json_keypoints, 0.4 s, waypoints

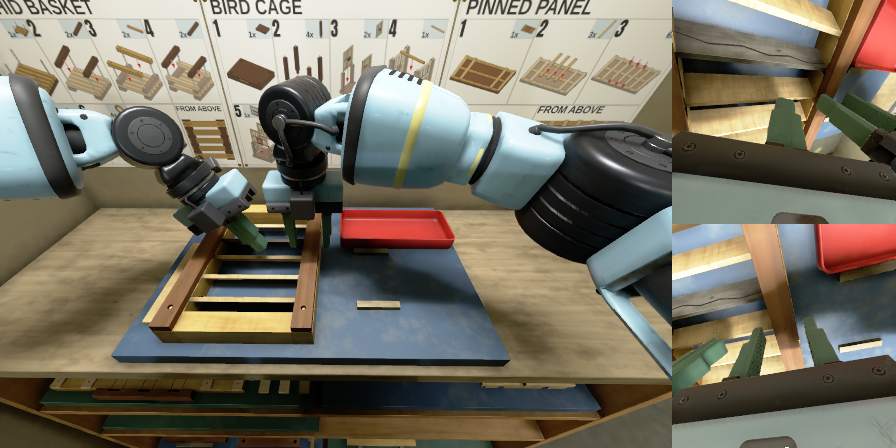R 546 37 94, 0 0 -100, -2 -100 0, 46. L 543 126 89, -2 -51 -86, -3 -86 51, 0. Base. Head -1 40. Camera 233 -2 386, 77 -2 -64, -2 -100 0
{"right": {"points": [545.6, 37.6, 214.0, 546.4, 70.4, 93.9, 544.9, 4.1, 94.1]}, "left": {"points": [545.0, 186.9, 192.6, 542.8, 117.6, 94.2, 543.3, 134.9, 84.1]}, "base": [0.0, 0.0, 0.000], "head": [-0.021, 0.691]}

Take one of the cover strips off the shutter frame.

{"right": {"points": [546.6, 38.9, 196.1, 547.8, 71.1, 75.9, 545.8, 4.8, 76.4]}, "left": {"points": [542.9, 186.9, 167.6, 541.2, 117.6, 69.2, 541.6, 134.8, 59.1]}, "base": [-0.1, 0.3, 0.000]}
